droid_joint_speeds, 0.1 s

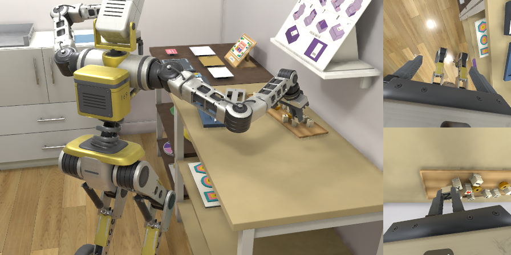R joints 124 117 -109 98 -108 78 13, 301 -647 65, 40 -22 -89, 51 86 2, 19. L joints 119 38 -88 118 119 -97 82, 323 110 210, 0 0 -100, 0 -100 0, 110. Torso joints 302. Base. Camera -1329 -826 792, 84 32 -44, 36 -93 1

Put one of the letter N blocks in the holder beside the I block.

[-0.18, -0.04, 0.04, 0.66, 0.04, 0.25, -0.04, 0.91, 0.00, 0.00, 0.00, 0.01, 0.00, 0.01, 0.01, 0.00, 0.003, 0.000, 0.000, 0.00]
